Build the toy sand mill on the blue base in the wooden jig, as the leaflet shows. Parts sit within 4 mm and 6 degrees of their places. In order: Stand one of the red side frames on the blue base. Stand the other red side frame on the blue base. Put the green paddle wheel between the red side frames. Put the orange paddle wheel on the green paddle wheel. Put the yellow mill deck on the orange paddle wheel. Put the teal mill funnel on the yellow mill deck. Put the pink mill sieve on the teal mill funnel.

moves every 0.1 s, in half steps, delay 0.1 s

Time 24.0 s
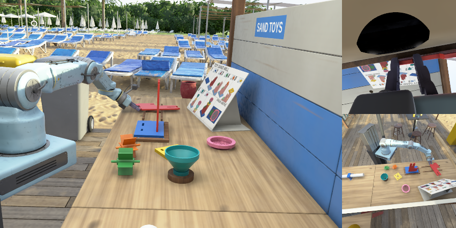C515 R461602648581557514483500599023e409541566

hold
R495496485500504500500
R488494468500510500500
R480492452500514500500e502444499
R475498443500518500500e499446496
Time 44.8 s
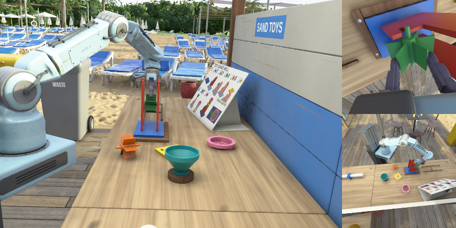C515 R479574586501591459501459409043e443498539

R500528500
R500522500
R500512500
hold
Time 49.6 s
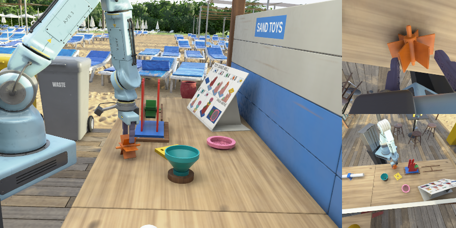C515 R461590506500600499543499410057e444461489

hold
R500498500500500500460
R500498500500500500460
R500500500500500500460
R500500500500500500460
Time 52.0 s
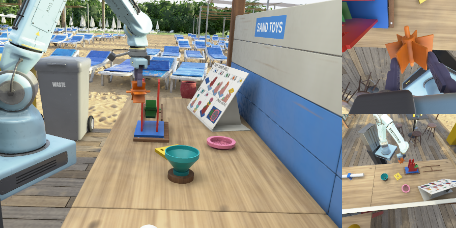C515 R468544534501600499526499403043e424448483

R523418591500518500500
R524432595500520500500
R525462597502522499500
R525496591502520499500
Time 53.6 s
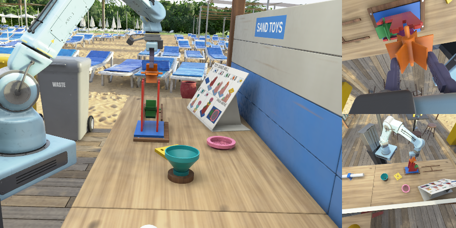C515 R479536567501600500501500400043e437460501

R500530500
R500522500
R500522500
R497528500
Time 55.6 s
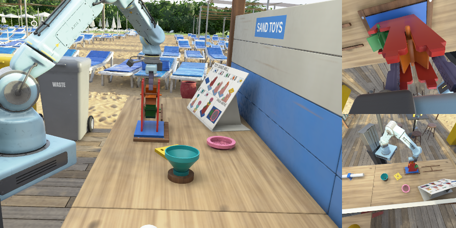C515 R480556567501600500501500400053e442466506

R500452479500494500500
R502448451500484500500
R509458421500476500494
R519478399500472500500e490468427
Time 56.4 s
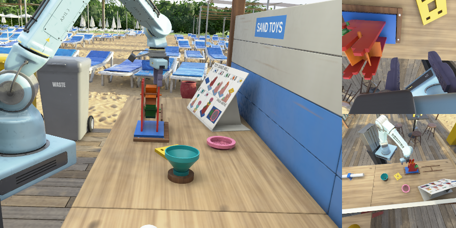C515 R486550537501600500530500405047e439456486

R543586427500482500500
R543592434500484500500
R542596438500486500500e566548475
R542600441500484500500
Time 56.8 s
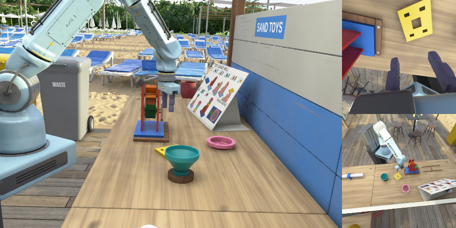C515 R496569521500600500542500409047e449462480

R540598448500486500500
R538590455500488500500
R528576465500490500500
R516562479
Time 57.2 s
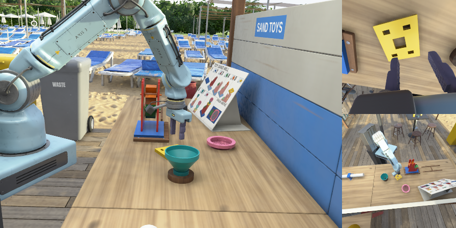C515 R504590510499600500552500414047e463475475

R506538495499498498500
R502514499
hold
R500500500
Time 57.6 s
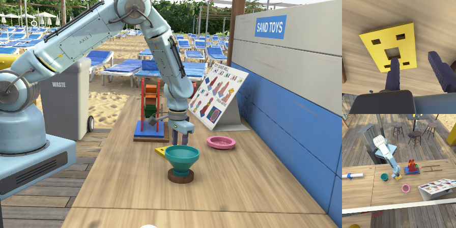C515 R505597508500600500553500415047e468481476

hold
R498510501
R496528501
R496540501500502500500
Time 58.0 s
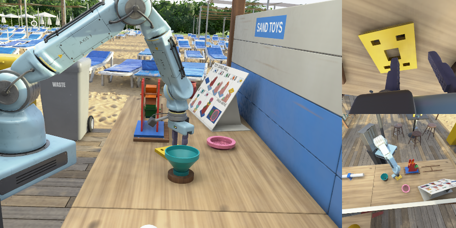C515 R505598508500600500553500415047e468481476

R499538498
R500526500
R500510500
hold
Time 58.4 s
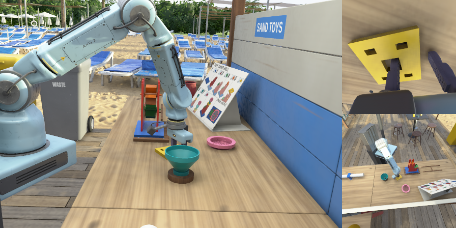C515 R505605508500600500552500415047e471486479

hold
R500500500500500500460
R500500500500500500460
R500500500500500500460
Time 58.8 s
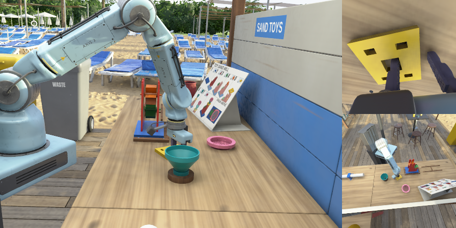C515 R504605508500600500552500415042e471486479

R500500500500500500464
hold
hold
hold
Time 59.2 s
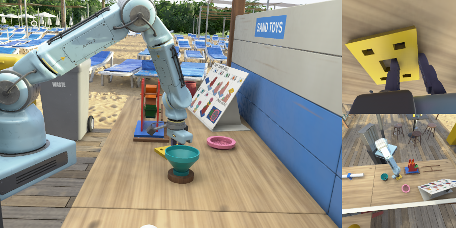C515 R504605508500600500552500415030e471486479

hold
R500476503
R497448508500502500500
R492420518500508500500e464450489
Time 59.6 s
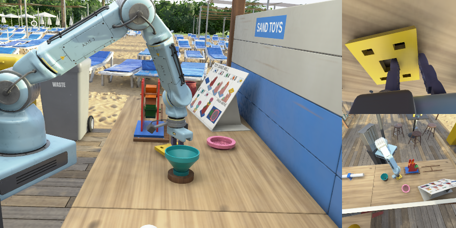C515 R504602509500600500552500415030e470484478

R489402530500512500500e454442492
R484388537500514500500
R481384540500516500500
R478384542500516500500
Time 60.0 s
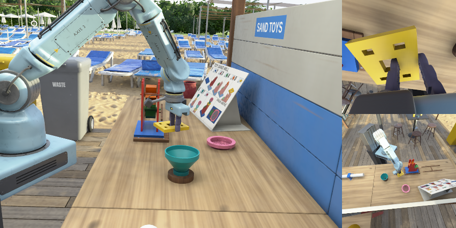C515 R502580515501600500544499410030e460472477

R477386546498516501500
R470386552500518503500
R467394557501520502500e447462511
R464402565500520500500e451470516
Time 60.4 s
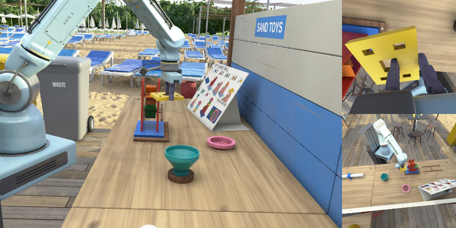C515 R496555526500600499531500405030e446460480

R459412575500522500500
R450434590500526500500
R447460598500526500500
R453490593500524500500
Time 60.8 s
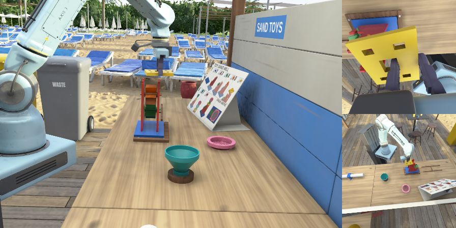C515 R486538544500600499513499401030e436455486

R463514577500520500500
R478532545501512502500
R490536519
R498524504
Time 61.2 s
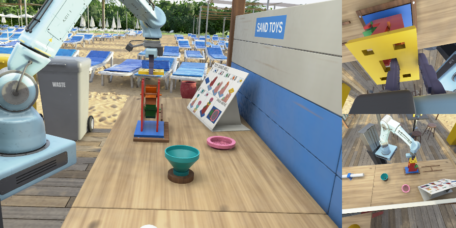C515 R480541558500600499501499400030e436458496

hold
hold
hold
R502508499
R500518497
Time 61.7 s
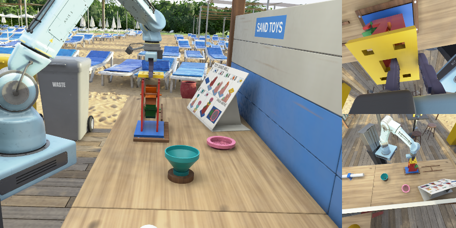C515 R479543558500600500501500400030e437458497

R502522499
R500520500502500499500
R500520500
R500518500
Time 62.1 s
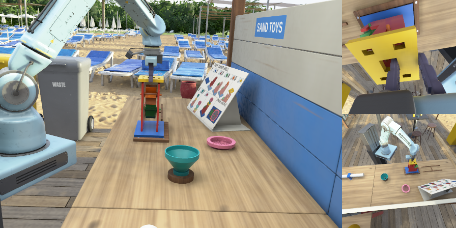C515 R479548558500600500501500400030e438459498

R500510500e510506499
R500504500
hold
R500502500
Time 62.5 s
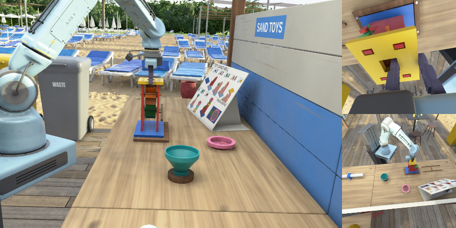C515 R479550557500600500501500400030e439460498

R500502500500500500510
R500502500500500500509
hold
hold
R500498500
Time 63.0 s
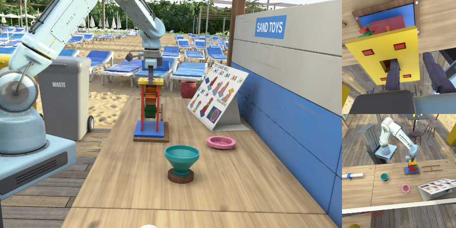C515 R479550558500600500501500400039e439460498

R501492502
R501482502
R502468493
R507462478500500500479
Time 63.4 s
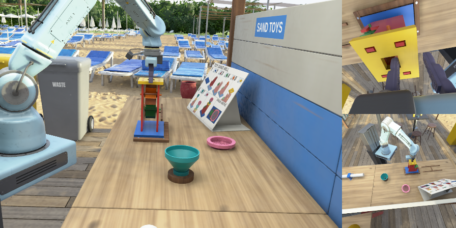C515 R480547558500600500501500400039e439460497

R519468445
R528482416
R535496396
R536506391
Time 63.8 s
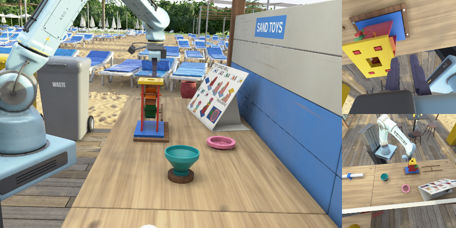C515 R484542544500600500501500400018e436456490

R537514389
R534518389
R536524388e507496449
R534528389e512500450
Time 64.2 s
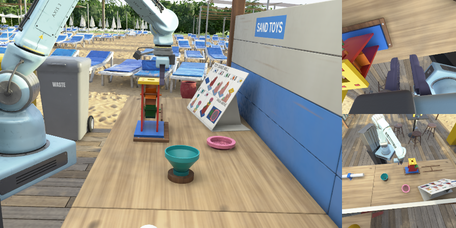C515 R492545519500600500501500400018e434453479

R534530389
R534532392
R532536393
R531540392
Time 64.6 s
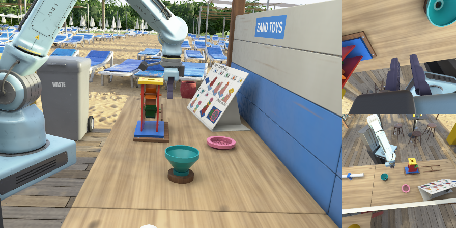C515 R499552495500600500501500400018e437453469

R531542392
R529544396
R529550396
R525554400e534532445
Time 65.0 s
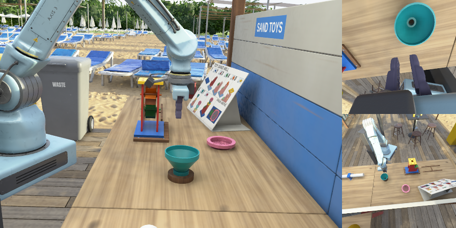C515 R505561472500600500501500400018e443457459

R520558412
R513558429
R506552458
R502544480
